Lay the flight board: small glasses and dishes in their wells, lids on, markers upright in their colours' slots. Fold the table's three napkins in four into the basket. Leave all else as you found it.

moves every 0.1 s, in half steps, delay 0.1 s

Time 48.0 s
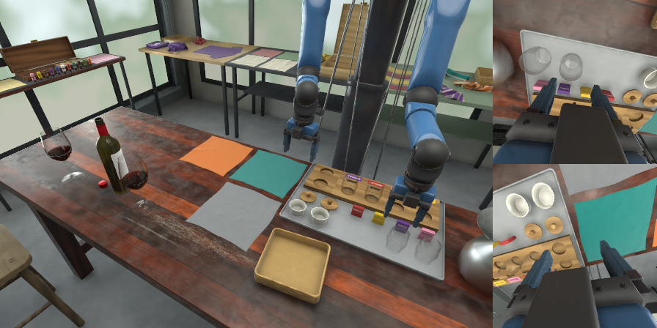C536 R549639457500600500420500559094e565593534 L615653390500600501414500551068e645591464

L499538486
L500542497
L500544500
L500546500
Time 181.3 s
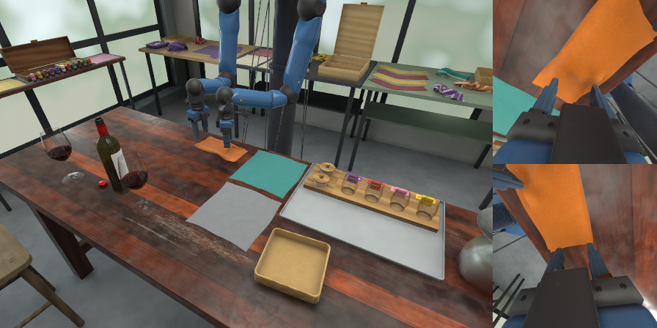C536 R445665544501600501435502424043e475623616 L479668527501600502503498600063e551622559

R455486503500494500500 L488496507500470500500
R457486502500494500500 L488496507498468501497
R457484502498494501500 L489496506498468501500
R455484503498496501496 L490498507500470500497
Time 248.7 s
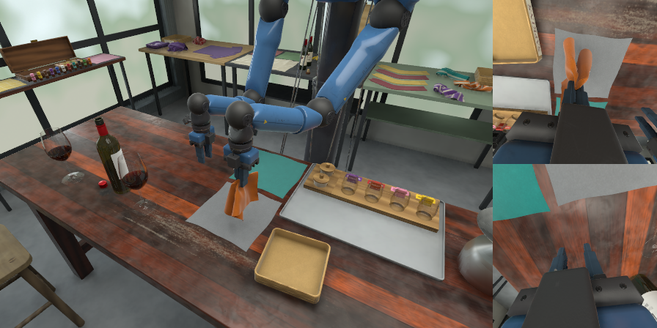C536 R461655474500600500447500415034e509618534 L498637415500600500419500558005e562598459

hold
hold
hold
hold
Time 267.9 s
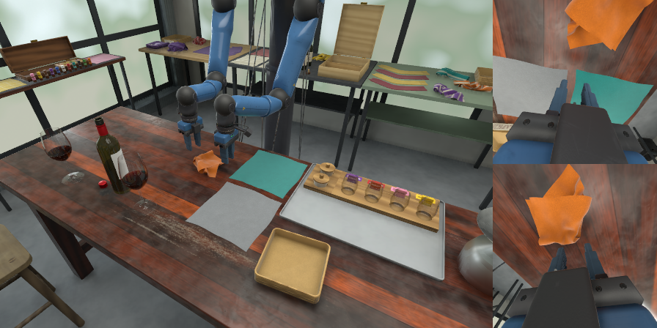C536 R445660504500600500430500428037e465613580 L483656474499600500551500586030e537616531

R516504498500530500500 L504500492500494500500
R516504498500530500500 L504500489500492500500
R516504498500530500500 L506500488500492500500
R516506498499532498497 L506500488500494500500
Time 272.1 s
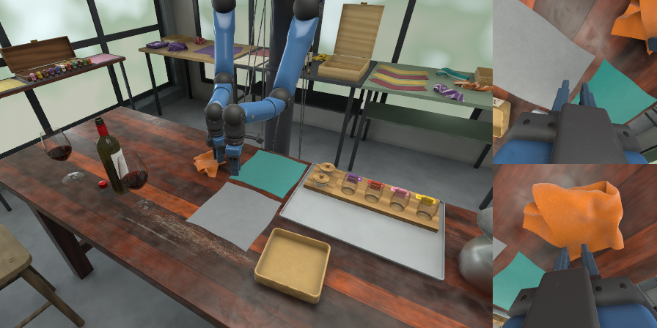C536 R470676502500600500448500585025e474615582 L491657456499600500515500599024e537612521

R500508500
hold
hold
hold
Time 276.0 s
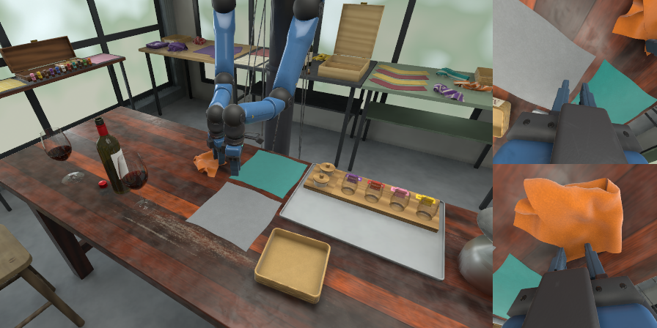C536 R470678505498600503448497585038e475615583 L491657456499600500515500599024e537612521

R500502500
hold
R498502501
R498504501
hold
R501502502500500500494
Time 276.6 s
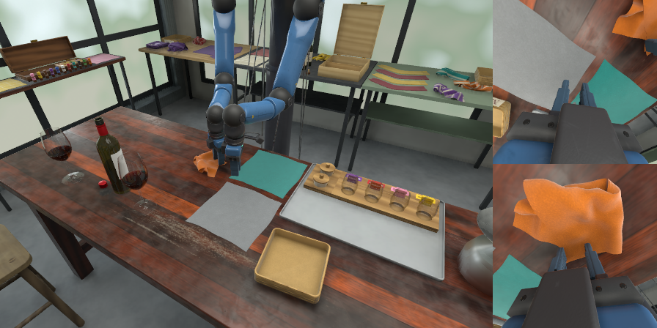C536 R470679505498600502448497585038e475615583 L491657456499600500515500599024e537612521

R501504502
R500504500503500500490
R500504503
R500506503501500502491
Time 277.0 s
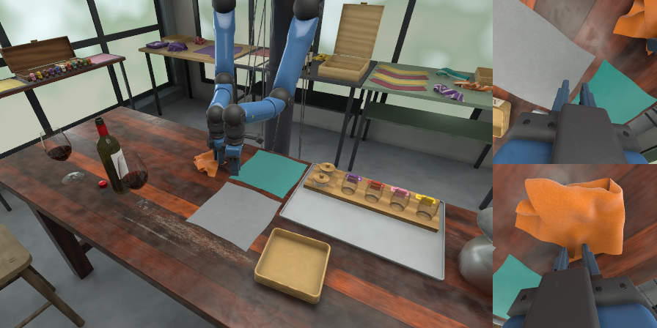C536 R470679504498600503448497585028e475615583 L491657456499600500515500599024e537612521

R500506503501500502500
R500504503504500502494
R500506503506500501500
R500506503506500501495
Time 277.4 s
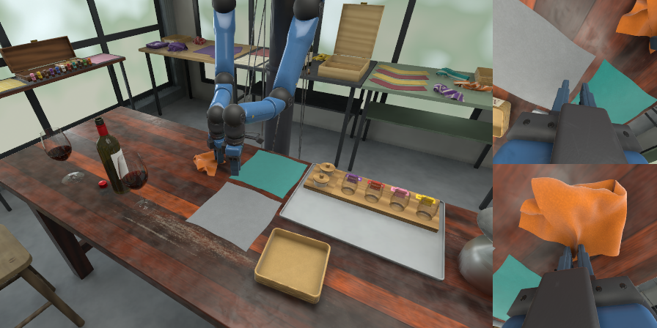C536 R470679504497600503448496585014e475615582 L491657456499600500515500599024e537612521

hold
R500504503504500502495
hold
hold
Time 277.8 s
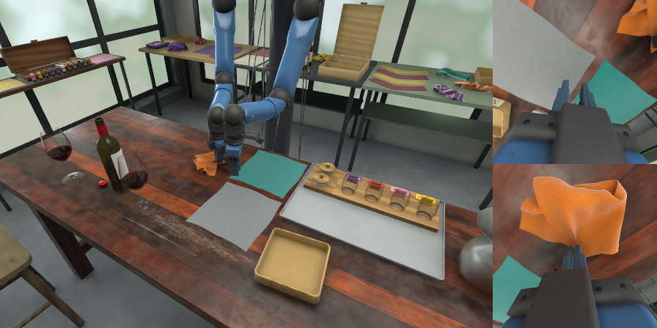C536 R470679505496600506448493585002e475614581 L491657456499600500515500599024e537612521

hold
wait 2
R495494504
R494480505499496498500
R492470503498494497500
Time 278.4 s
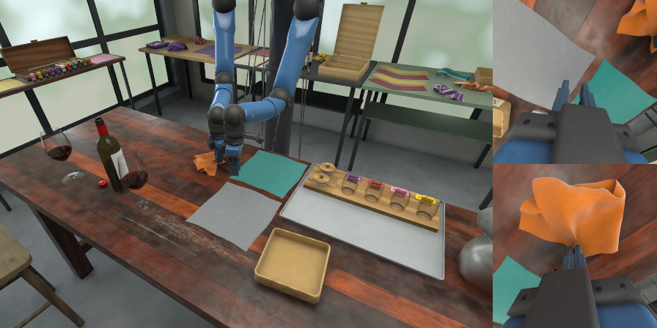C536 R470678505496600506448492585002e475614581 L491657456499600500515500599024e537612521

R491464502495492496500
R491462504496492498500
R491464504498492497500
R488464504498492497500
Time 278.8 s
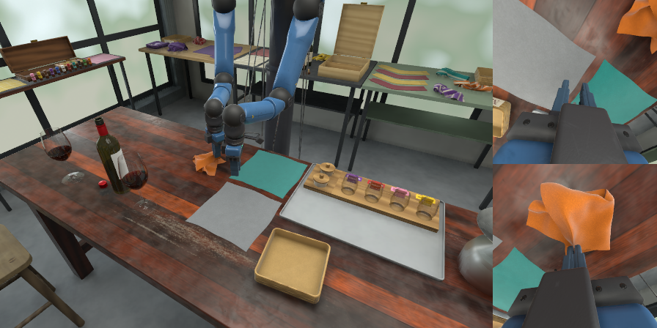C536 R468671506498600503443496582002e474616583 L491657456499600500515500599024e537612521

R484466505496492498500
R482474503496488498500
R482480503499482498500
R482484503500474500500
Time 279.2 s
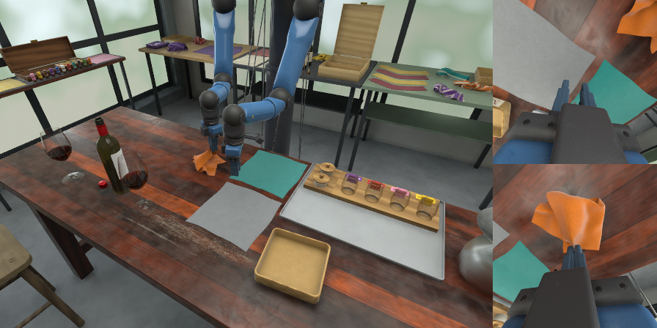C536 R465664506500600500437500577002e473616585 L491657456499600500515500599024e537612521

R482486503500470500500
R481488504500470500500
R481490504500470500500
R480492503500470500500
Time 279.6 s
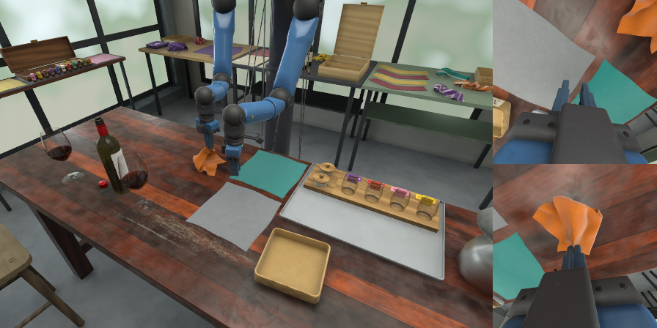C536 R461661507500600500422500562002e471616585 L491657456499600500515500599024e537612521

R478492504500470500500
R476492505500470500500
R478494504500470500500
R478494504500470500500
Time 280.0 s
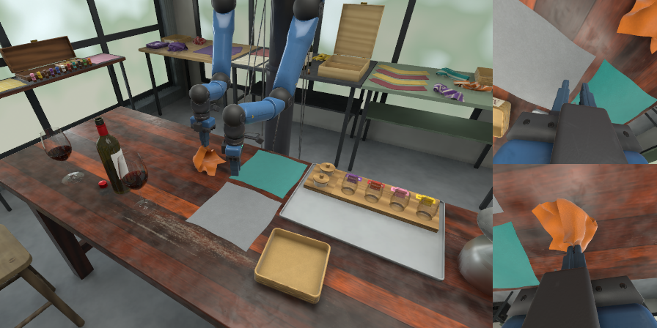C536 R456659508500600500409500542002e470616585 L491657456499600500515500599024e537612521

R478494504501470502500
R478494504501468502500
R478496507500468500500
R478498507500470500500
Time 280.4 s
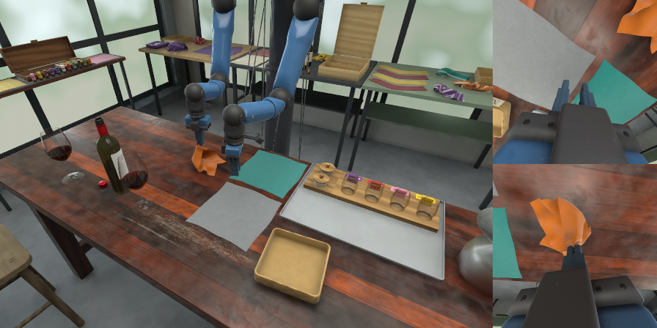C536 R451658509500600500402500520002e468616585 L491657456499600500515500599024e537612521

R479498505500470500500
R479498505500470500500 L496502508
R479500505500470500500 L489504516
R479500505500470500500 L482506523
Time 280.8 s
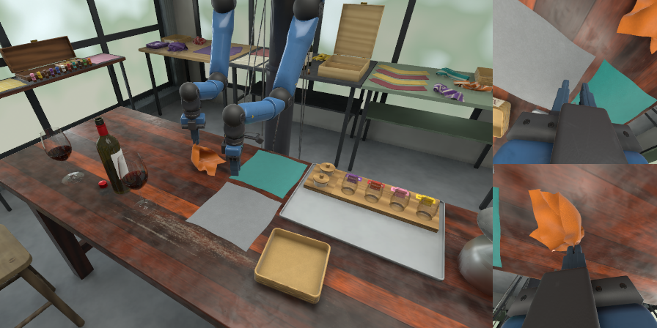C536 R446657510500600500400500496002e466616585 L491657457499600500515500599024e537612521

R479500505500470500500 L479510528
R480502507500470500500 L475512531
R480504507500470500500 L475510531
R480506507500470500500 L475510531
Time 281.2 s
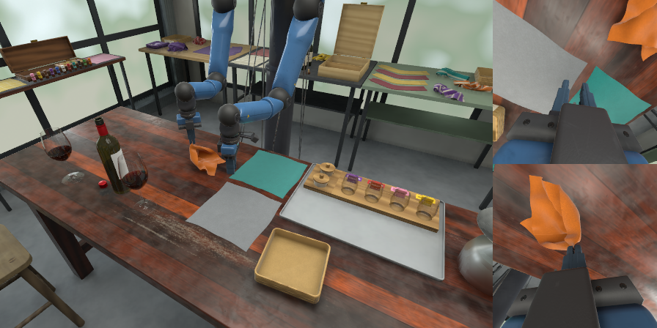C536 R441658511500600500404500473002e465616585 L486660462500600500515500599024e536613524

R480506507498470501500 L475510531
R480506507498470501500 L475510533
R480506507501470502500 L475510533500500500503
R480506507501470502500 L475510531
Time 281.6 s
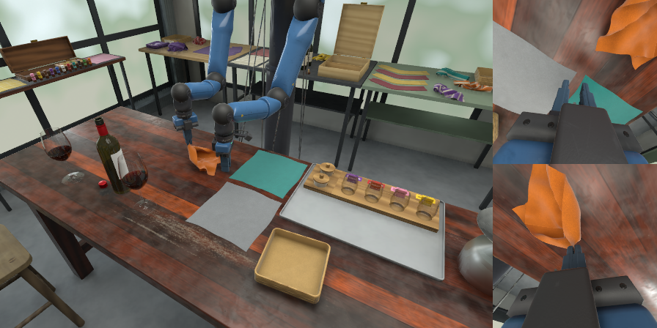C536 R437659512500600500413500451002e463616586 L481662469500600500515500599024e535614528

R480506507500468500500 L475512531
R482506509500468500500 L475512531
R482506509500470500500 L477510529
R482508506500472500500 L481506524
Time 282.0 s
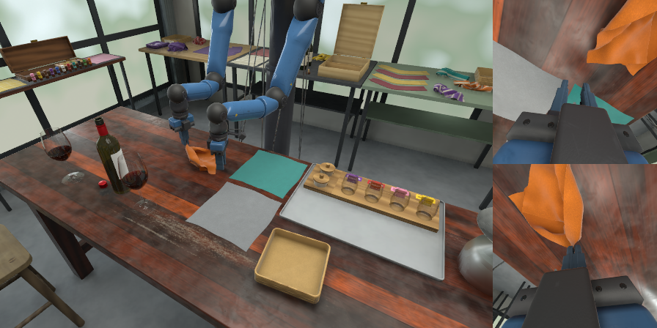C536 R432661514500600500427500432002e462616587 L475665476500600500515500599027e533615530

R484506505500474500500 L486506518
R491502504500484500500 L493504510
hold
hold
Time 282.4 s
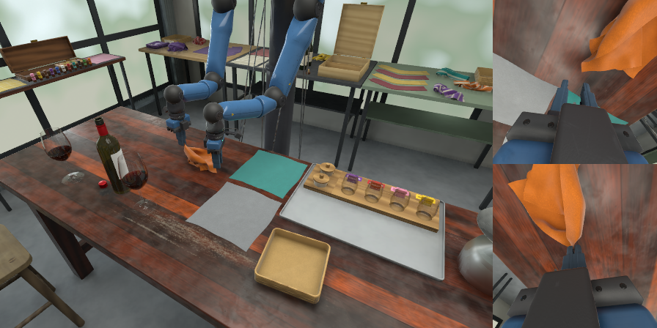C536 R429662515500600500440500420002e461616587 L472666480500600500515500599027e533615532

hold
hold
R500500500 L495506506500494500500
L488512514500490500500
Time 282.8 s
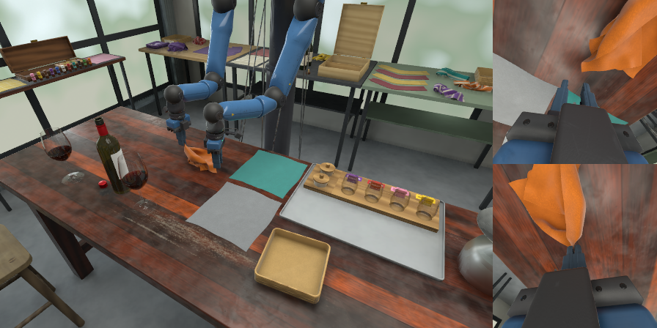C536 R429662515500600500440500420002e461616587 L472666480500600500515500599027e533615532

L484516519500488500500
L481518521500484500500
L481518521500484500500
L483518520500484500500
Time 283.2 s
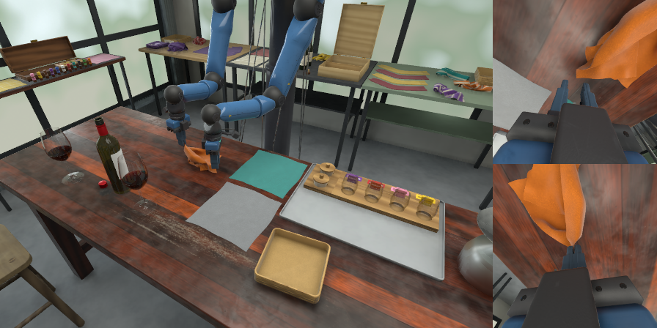C536 R429662515500600500440500420002e461616587 L469670484500600500505500600027e531615533

L483520520500486500500
L483520517500486500500
L489520513
L495518506501496502500
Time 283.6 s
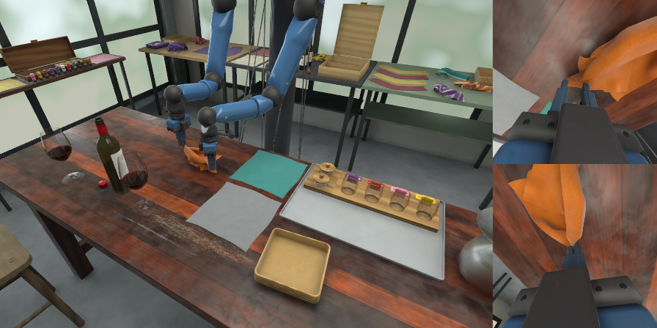C536 R429662515500600500440500420002e461616587 L465674488500600500494500600027e530615534

L498518501
L500516500
L501510502
hold
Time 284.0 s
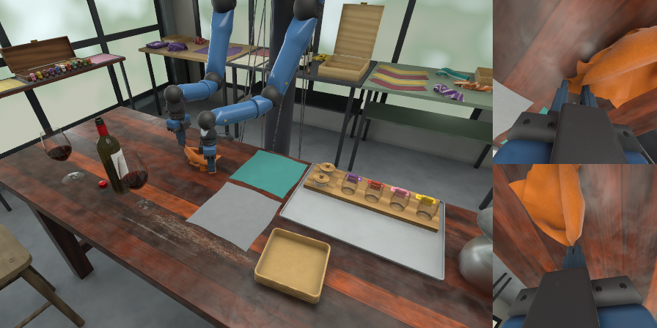C536 R429662515500600500440500420002e461616587 L464678489500600500492500600027e529615535

L500500500
hold
hold
hold
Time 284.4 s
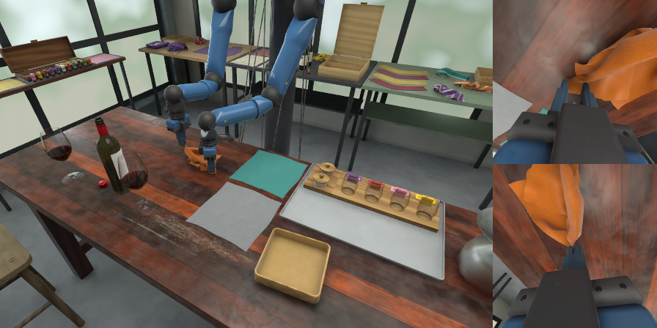C536 R429662515500600500440500420002e461616587 L464679489500600500492500600027e530615535

hold
L500502500
hold
L500502500
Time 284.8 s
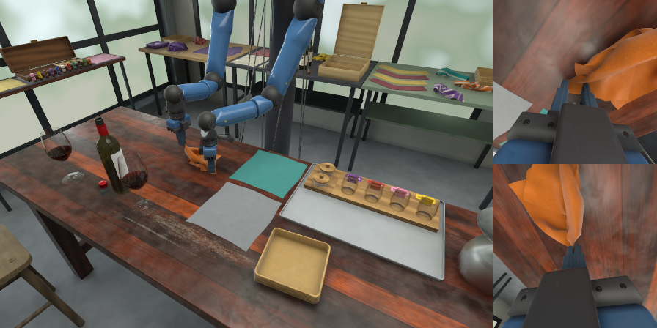C536 R429662515500600500440500420002e461616587 L464679489500600500492500600027e529615535

L501504502
hold
L500504500500500500494
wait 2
L503506500
L502506499
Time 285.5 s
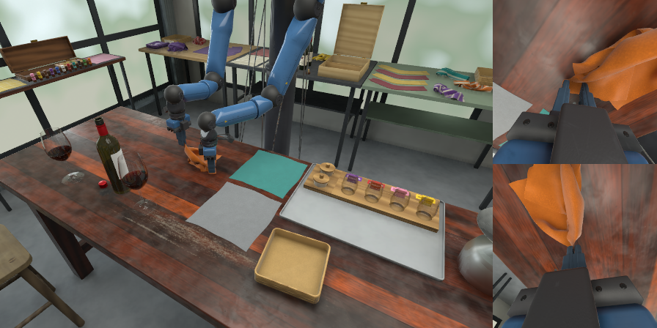C536 R429662515500600500440500420002e461616587 L464679489499600501492499600021e529615534

hold
L502506499499500498493
hold
hold
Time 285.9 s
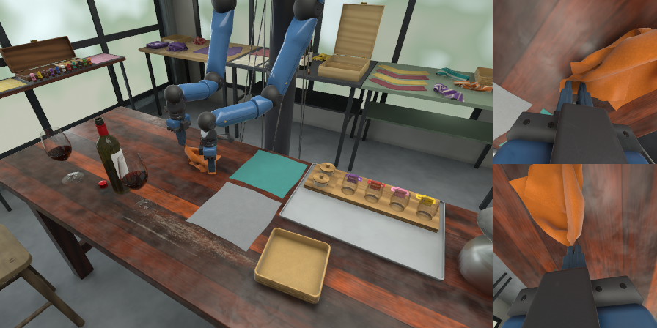C536 R429662515500600500440500420002e461616587 L464679489500600501492499600014e529615534

hold
L503506500498500501494
hold
L502506499499500498500
hold
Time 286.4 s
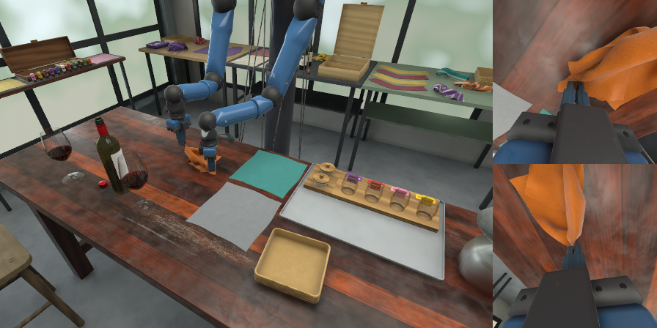C536 R429662515500600500440500420002e461616587 L464679489499600500492500600007e530615535

L502506499499500498495
hold
L502506499500500500500
hold
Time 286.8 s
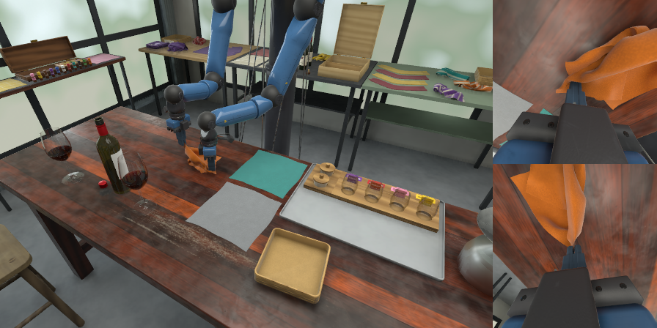C536 R429662515500600500440500420002e461616587 L464679489500600500492500600000e529615535

hold
hold
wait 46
L500494500500500500508
L503486500500500500518
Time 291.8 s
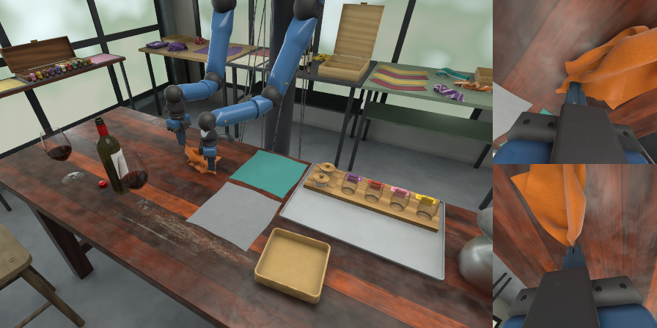C536 R429662515500600500440500420002e461616587 L464679489499600500492500600000e529615535

L500482500
L500482500502500499538
L498490501
L497502500503500500500
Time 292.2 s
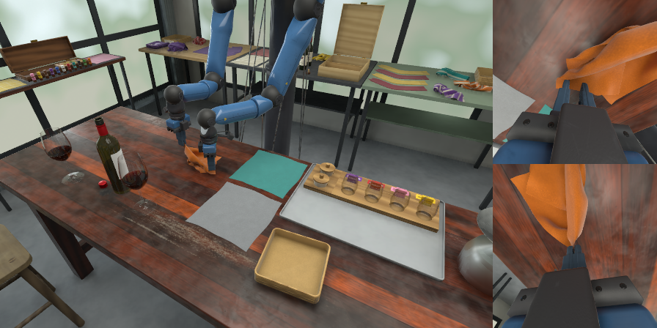C536 R429662515500600500440500420002e461616587 L464675489500600501493499600029e530615535

L497510500503500500500
L499512498
L500512500
L501512502
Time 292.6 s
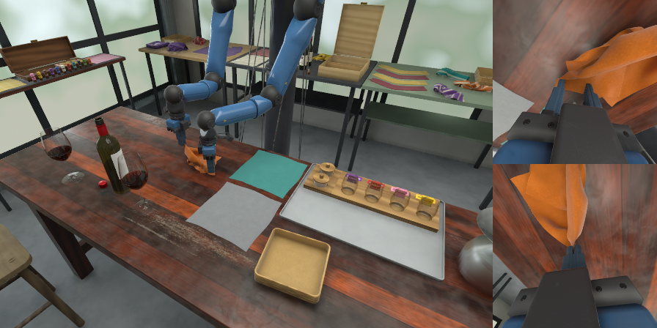C536 R429662515500600500440500420002e461616587 L463678489500600502493498600038e529614534

hold
hold
hold
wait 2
L500502500
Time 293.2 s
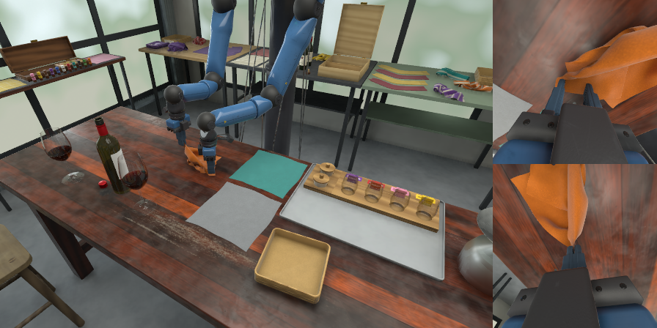C536 R429662515500600500440500420002e461616587 L463679489500600502493498600038e529614534

hold
L500502500
L500504500
hold
L501504502
L501506502500500500494
hold
L500506500500500500490
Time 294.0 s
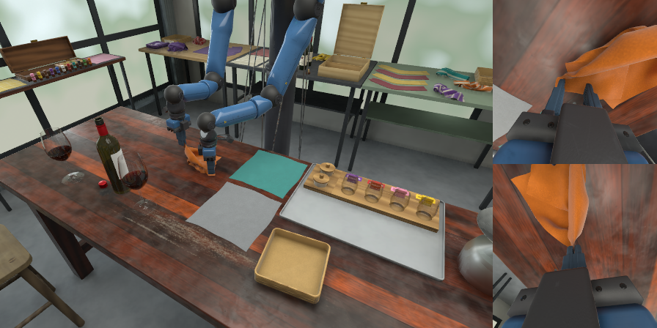C536 R429662515500600500440500420002e461616587 L463679489499600502493498600038e529614534

L500506500502500499490
L503504500502500499490
L503506500500500500490
L500506500502500499490
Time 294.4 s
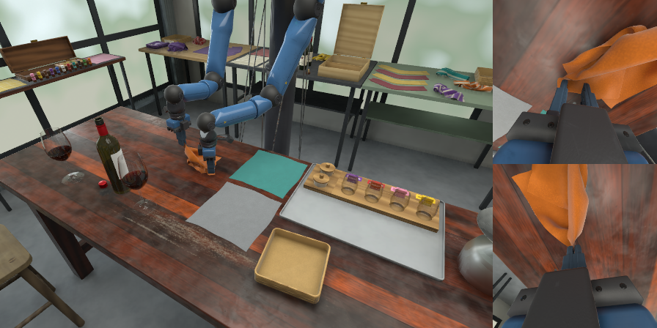C536 R429662515500600500440500420002e461616587 L463679489499600503493497600028e529614533

L503506500503500500490
L503506500503500500490
L501506502504500499490
L501506502504500499490
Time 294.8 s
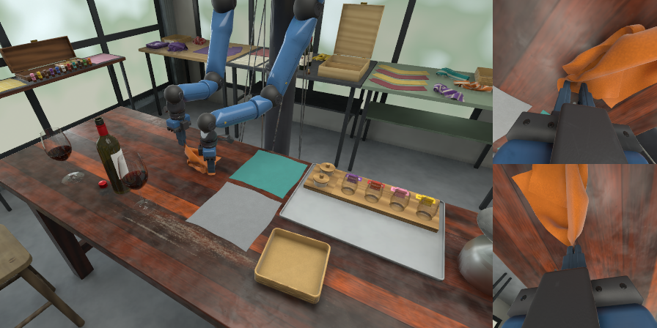C536 R429662515500600500440500420002e461616587 L463679489499600504493496600019e529614533

L501506502504500499490
L501506502503500500493
L501506502502500499494
L501506502502500499494
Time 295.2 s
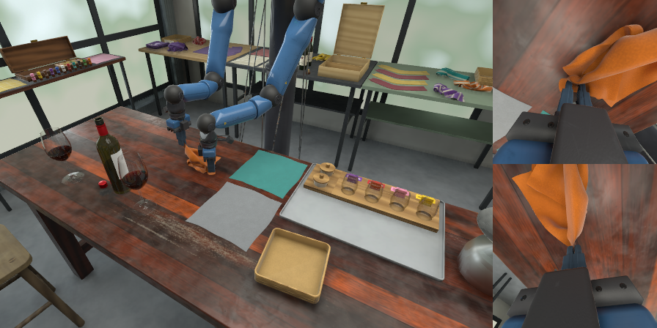C536 R429662515500600500440500420002e461616587 L463679489499600506492493599012e528613532

L501506502500500500495
L501506502500500500495
L501506502502500499495
hold
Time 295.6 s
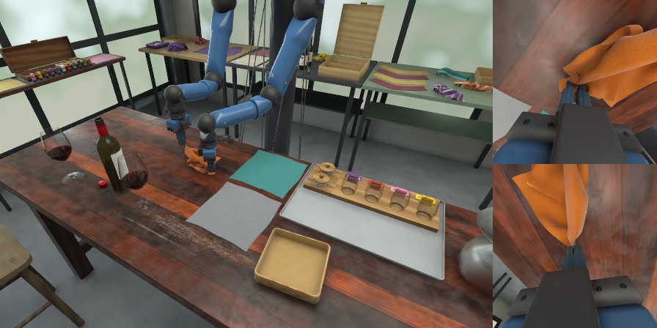C536 R429662515500600500440500420002e461616587 L463679489499600506492494599010e528613532

hold
R498500491
R498502484
R499504476
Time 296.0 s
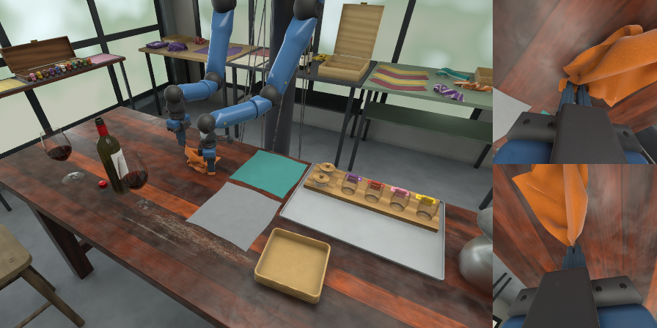C536 R429662515500600500440500420002e461616587 L463679489499600507492493599010e528613532

R499506471
R497504472
R499504481
R500500490
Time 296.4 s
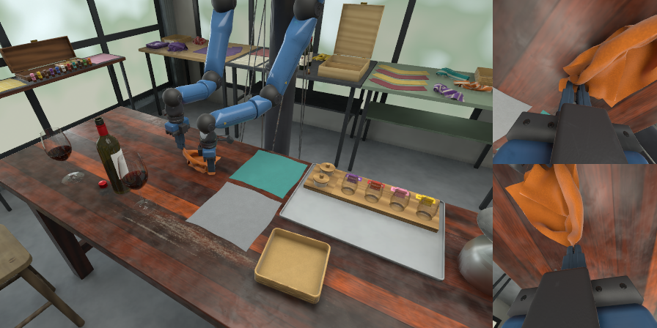C536 R429663509500600500440500420002e460613582 L463679489499600507492493599010e528613532

R500500497
hold
hold
L501504502503500500510
L501504502507500500500
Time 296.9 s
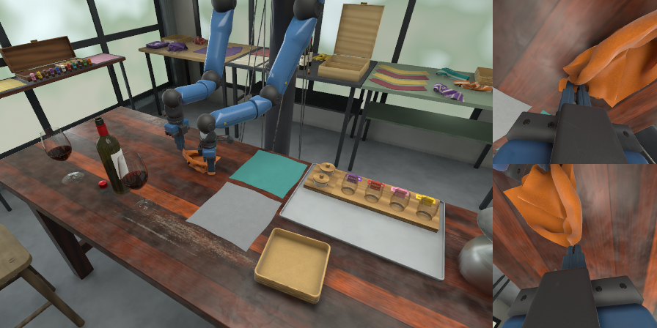C536 R429663508500600500440500420002e459613581 L463679489499600507492493599010e528613532

L501504502508500501506
L500504503508500501500
hold
L499504498502502499504
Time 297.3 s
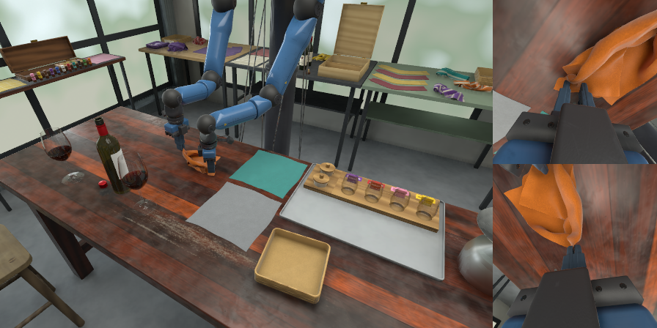C536 R429663508500600500440500420002e459613581 L463679489498599511492489599018e527613531

L498504497499502498512
L495504494
L493506490498500501519
L495506486497500500500
